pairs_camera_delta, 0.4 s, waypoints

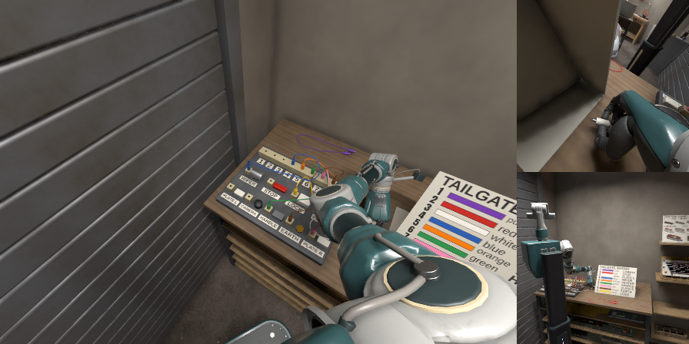R 430 182 782, 27 66 70, -34 75 -57, 1, tips 18 34 106, 18 57 108, 7 44 67, -9 40 59, -21 39 54. Base. Head -25 52. Camera 1594, 0 -61 -79

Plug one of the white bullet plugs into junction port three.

position x=+0 y=-46 z=+18 rotation rx=+0.3 ry=-12.9 rz=-16.9 grip=-1 thumb thumb_x=+0 thumb_y=+7 thumb_z=-4 index index_x=+1 index_y=-8 index_z=-4 middle middle_x=+0 middle_y=+1 middle_z=-3 ring ring_x=-1 ring_y=+1 ring_z=-2 little little_x=+0 little_y=+0 little_z=-1 | base forward=+1 left=+0 turn_left=+0.0 | head pan=+0.1 tilt=+0.0
